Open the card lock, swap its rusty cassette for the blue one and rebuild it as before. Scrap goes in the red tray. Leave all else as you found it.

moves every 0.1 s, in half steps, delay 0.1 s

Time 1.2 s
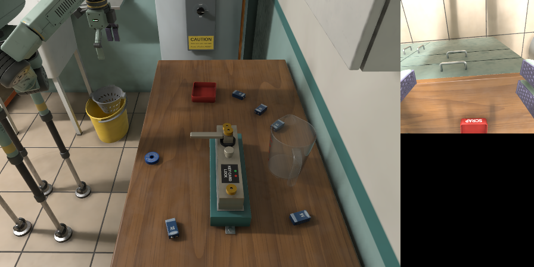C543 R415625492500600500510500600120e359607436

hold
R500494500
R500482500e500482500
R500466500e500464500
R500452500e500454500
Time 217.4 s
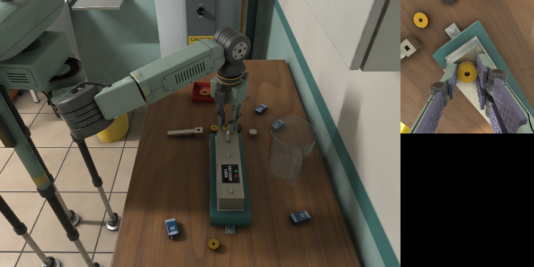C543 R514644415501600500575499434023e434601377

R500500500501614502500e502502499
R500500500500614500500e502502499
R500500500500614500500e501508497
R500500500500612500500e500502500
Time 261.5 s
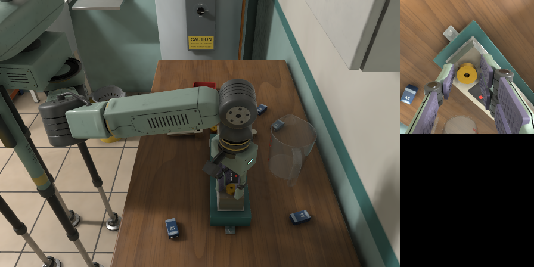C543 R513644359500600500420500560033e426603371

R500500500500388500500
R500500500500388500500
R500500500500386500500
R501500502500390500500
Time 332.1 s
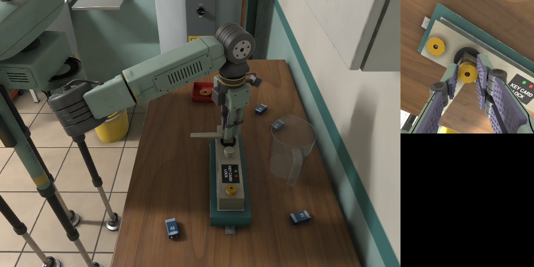C543 R514636402500600500540500408023e431598376

R499500498498614501500e501506497
R499500498498616501500e500502500
R499500498500614500500e499494503
R499500498500612500500e500498500
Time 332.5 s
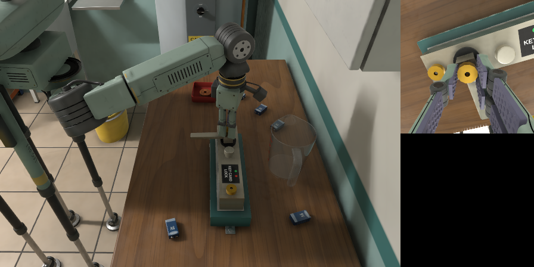C543 R514636402500600500458500409023e431599376

R499500498500614500500
R500500500500612500500e502502499
R500500500500614500500
R500500500500612500500e504506499
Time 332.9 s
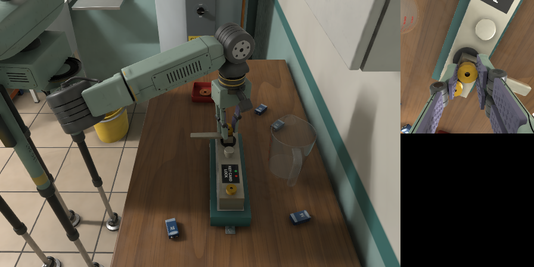C543 R514636402500600500404500471023e430598376

R500500500500612500500
R500500500500612500500e497488505
R500500500500592500500
R502500499500568500500
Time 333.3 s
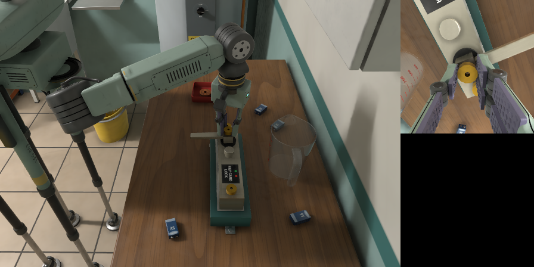C543 R514636402500600500414500550023e430597377

R502500499500538500500
hold
hold
hold
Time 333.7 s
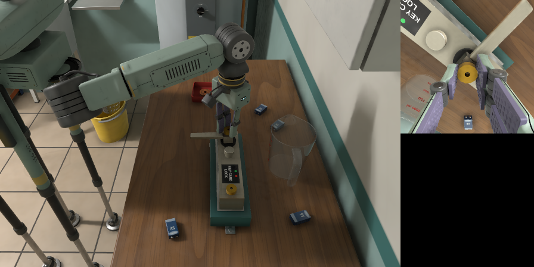C543 R514637402500600500435500576023e429595378

R502500499500486500510
R502500499500466500500
R500500500500432500500
R498500501500404500500
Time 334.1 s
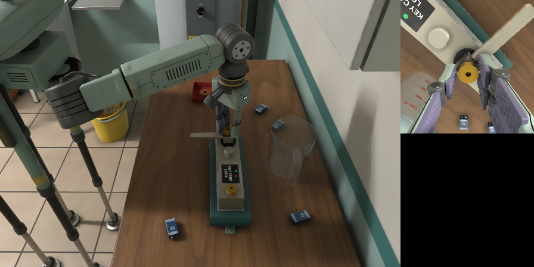C543 R514637402500600500427500568031e430595377

R500500500500390500500
R501500502500388500500
R500500500500388500500
R500500500500390500500
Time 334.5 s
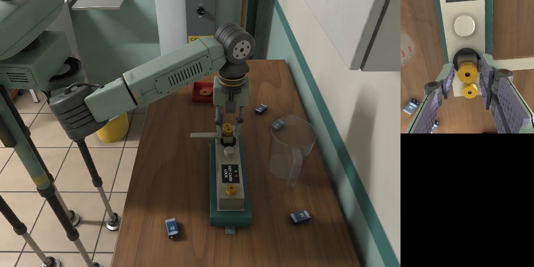C543 R514636402500600500400500498033e432601375

R500500500500390500500
R500502500498386501500
R500502500498388501500
R500500500500388500500e504508499
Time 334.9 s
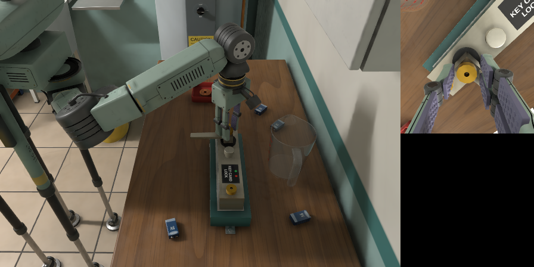C543 R514636402500600500433500425033e434606374

R500500500500386500500
R500500500500388500500e502504499
R500500500500388500500e496494501
R500500500500390500500
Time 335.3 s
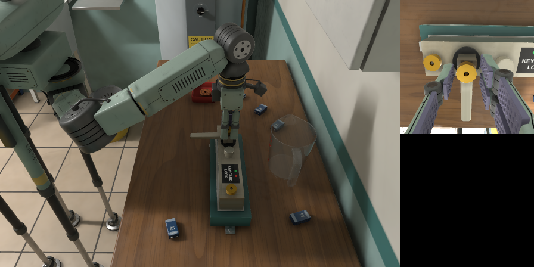C543 R514637402500600500510500401033e435608373

R500500500500386500500e504506499
R500500500500386500500e498496501
R500500500500386500500
R500500500500386500500e498496501
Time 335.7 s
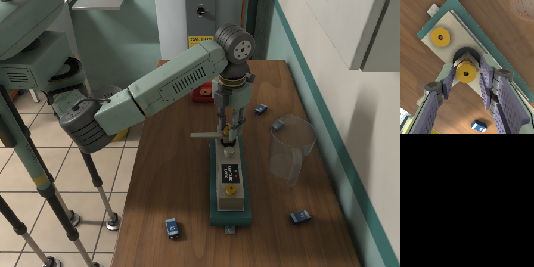C543 R514637402500600500580500440033e435608373

R500500500500388500500e498492501
R500498500500388500500
R500500500500390500500e498498501
R500502500500388500500
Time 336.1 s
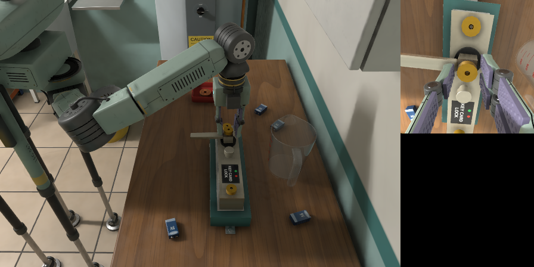C543 R514636402500600500598500519033e435608373

R500500500500388500500e502506499
R500500500500390500500e496494501
R500500500500410500500
R500498500500438500487
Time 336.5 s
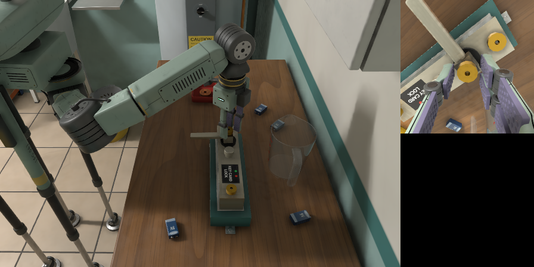C543 R514637402500600500553500585033e435608374

hold
R500500500500508500500
R500500500500556500500
R500500500500594500500e487474504
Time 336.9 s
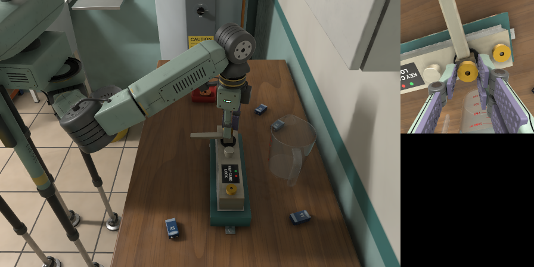C543 R514636402500600500532500595024e435608374

R500500500500610500500
R500500500500612500496
R500500500500612500500
R501500502500614500500
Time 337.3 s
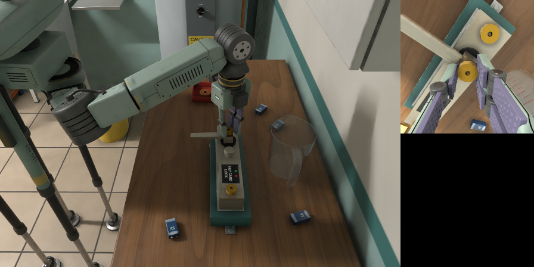C543 R514637402500600501588500548023e432603374

R503500501500612500500e494482508
R502500499500612500500e499492504
R502500499500614500500e499494503
R502500499500612500500e503500501
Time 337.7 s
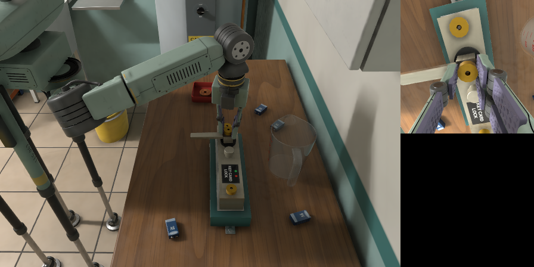C543 R514637402500600500594500467023e431599376

R502500499500614500500
R504500499500616500500e502502499
R504500499500614500500
R504500499500614500500e503508497
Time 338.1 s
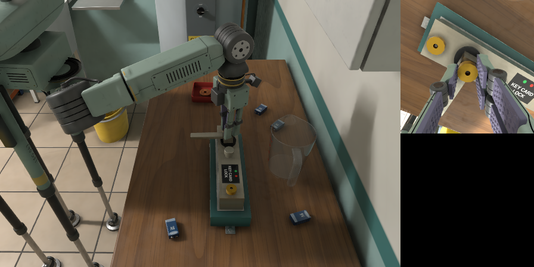C543 R514637402500600500539500408023e430598376

R503500497499612498500
R503500497499614498500e499504498
R501500497500614500500e502502499
R501500497500614500500e504506499
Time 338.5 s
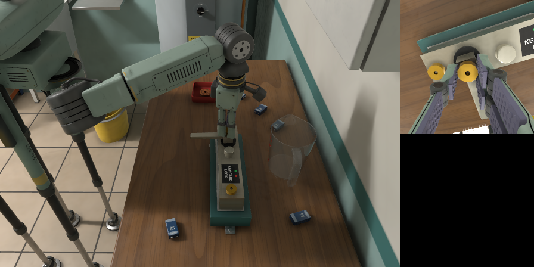C543 R514637403500600500458500409023e431598376

R501500497500612500500e502502499
R501500497498614501500e499496503
R501500496498616501500e500500500
R501500496500614500500
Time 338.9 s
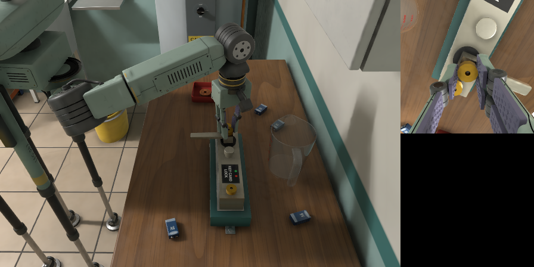C543 R514637403500600500405500470023e431598376

R499500496500612500500e499502498
R499500498498610501500e500502500
R499500498498594501500
R499500498500570500500
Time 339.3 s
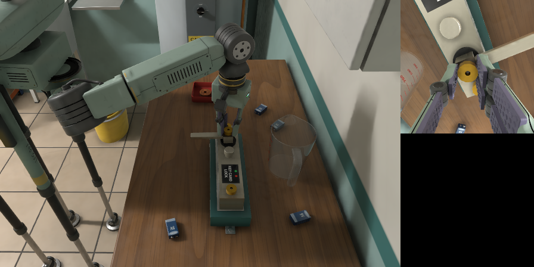C543 R514637402500600500413500550023e431598376

R499500498500540500500
hold
hold
R497500499500486500510
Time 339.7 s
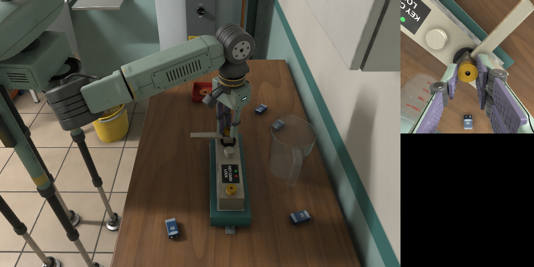C543 R514637402500600500434500575023e430596377

R497500497500468500500
R499500498500434500500
R500500500500404500500
R501500502498392501500
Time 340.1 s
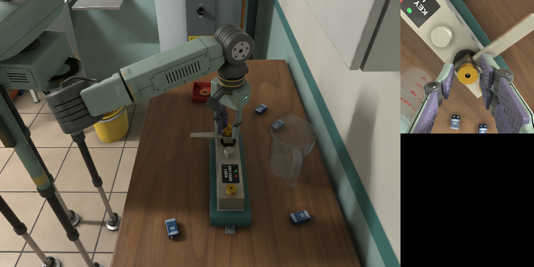C543 R514637402500600500417500556033e430598376

R500500500498388501500
R501500502500388500500
R500500500500388500500
R500500500500388500500
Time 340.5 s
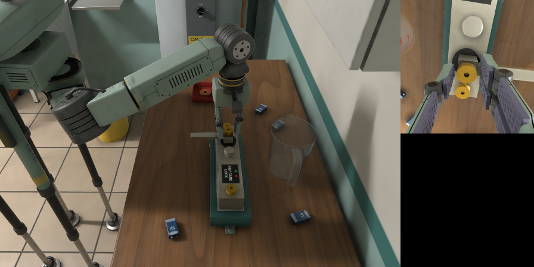C543 R514637402500600500402500478033e432603374

R501500502500388500500
R500502500500388500500e506508498
R500502500500388500500
R499500498500386500500
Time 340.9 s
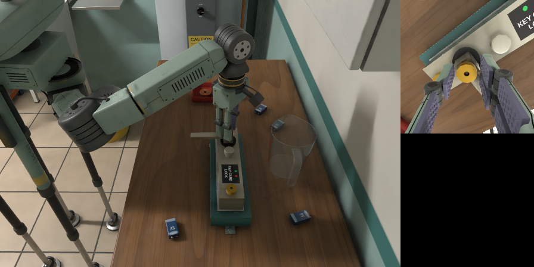C543 R514637402500600500449500414033e434607373

R500500500500386500500e498496501
R500500500500386500500
R500498500499390498500e500500500
R500500500500390500500e496494501
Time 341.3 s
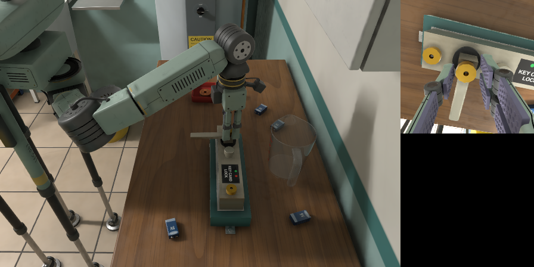C543 R514637402500600500530500405033e435608373

R500500500500386500500
R500500500500386500500e498498501
R500502500500388500500e496494501
R500498500500386500500
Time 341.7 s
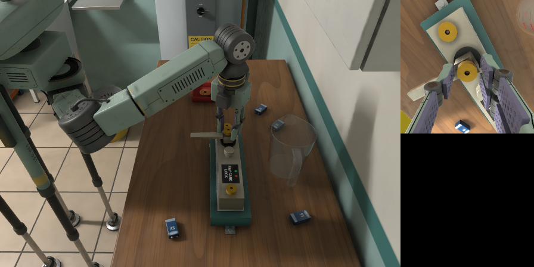C543 R514637402500600500590500457033e434608373

R500498500500388500500e502502499
R500500500500388500500e498496501
R500500500500388500500
R500500500500388500500e498498501
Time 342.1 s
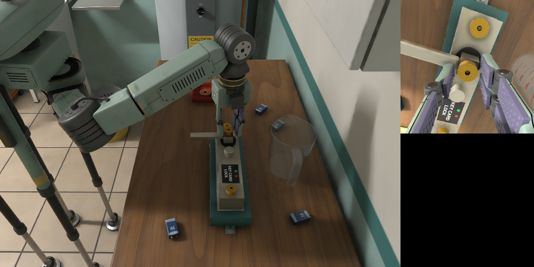C543 R514637402500600500592500538033e434607373

R500502500500392500500
R500500500499412498500e499504498
R500500500500436500466
R500500500500472500500
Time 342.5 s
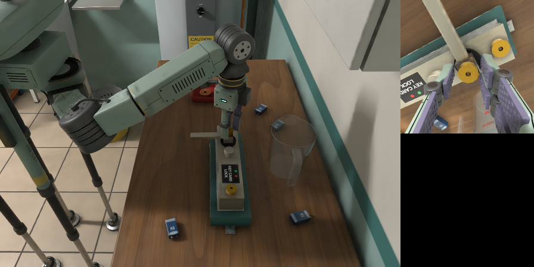C543 R514637402500600500540500591033e435608373

R500500500500510500500
R500500500500556500500
R500500500500594500500
R500500500500608500500
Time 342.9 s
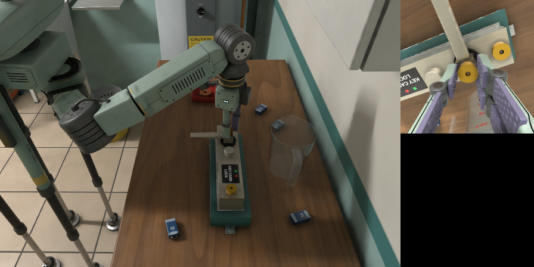C543 R514637402500600500545500589024e435608373

R500500500500612500500
R501500497500612500500
R501500497500614500500
R501500497500612500500
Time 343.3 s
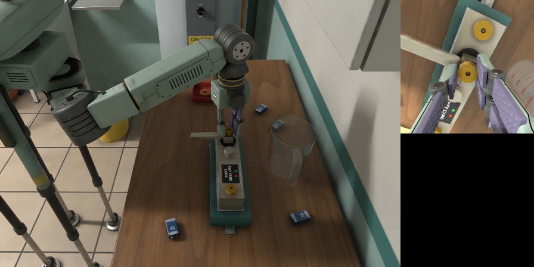C543 R514637402500600501596500528023e432603374

R501500497500614500500e492478509
R501500497500614500500e497488505
R501500497500616500500e501492504
R501500497500612500500e504500501
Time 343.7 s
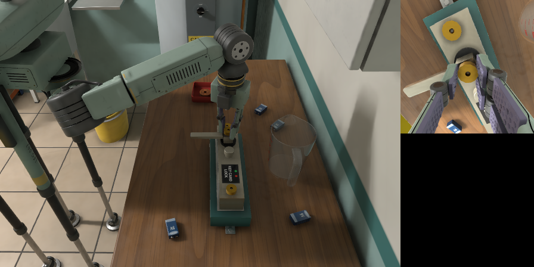C543 R514637402501600500586500448023e430599376

R501500497500616500500e503500501
R501500496501612502500e504504499
R501500496501614502500
R501500496500614500500e502502499
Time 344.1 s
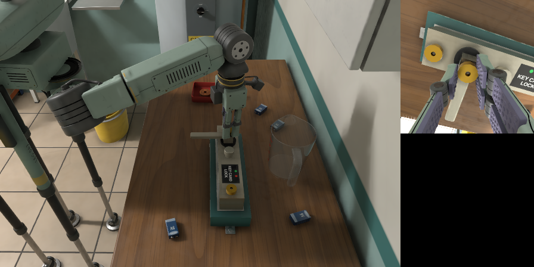C543 R514637402500600500519500402023e430599376

R499500496500614500500
R499500496500614500500e503508497
R499500496500614500500
R499500496500616500500e502504499
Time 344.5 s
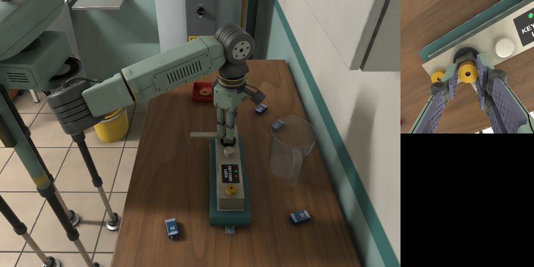C543 R514637402500600500441500419023e431598376

R499500496500612500500e501504497
R499500496500612500500e498498501
R499500496500616500500e500500500
R497500497500616500500
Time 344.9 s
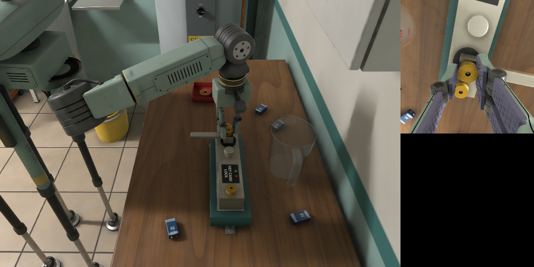C543 R514637402500600500401500489023e431598376

R497500499500612500500e494484506
R500500500500594500500e502500499
R500500500500572500500
R502500499500542500500
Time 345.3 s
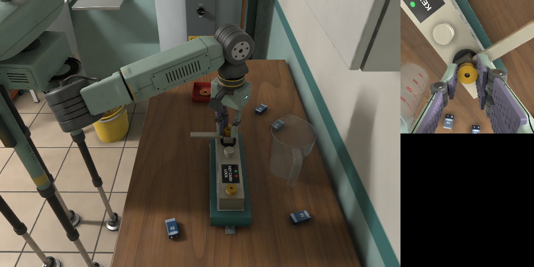C543 R514637402500600500421500562023e430597376

R502500499500520500500
hold
hold
R499500498500520500500
